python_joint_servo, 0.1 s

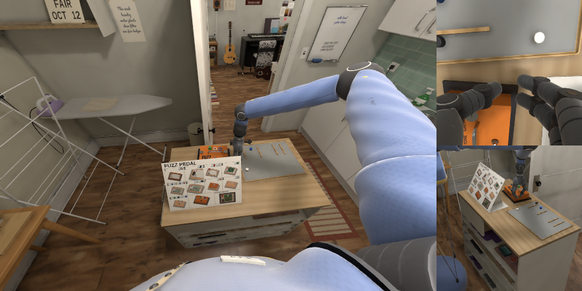R joints 93 35 -122 100 -59 -3 -21, 745 -214 96, 1 2 -100, -99 11 -1, 21, tips 0 -23 176, 15 21 178, -15 21 178. Torso joints 881. Base. Camera 138 -16 877, 68 -9 -73, -13 -99 0
arm.servo_j([1.623, 0.616, -2.122, 1.738, -1.034, -0.046, -0.363])
arm.gripper.move(0.021)
arm.move_thumb(0.000, -0.023, 0.176)
arm.move_index(0.015, 0.021, 0.178)
arm.move_middle(-0.015, 0.021, 0.178)
torso.move(0.881)
base.move(0.000, 0.000, 0.000)

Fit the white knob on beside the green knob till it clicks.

arm.servo_j([1.640, 0.681, -2.179, 1.802, -1.000, -0.074, -0.640])
arm.move_thumb(0.000, -0.022, 0.176)
arm.move_index(0.015, 0.020, 0.177)
arm.move_middle(-0.015, 0.020, 0.178)
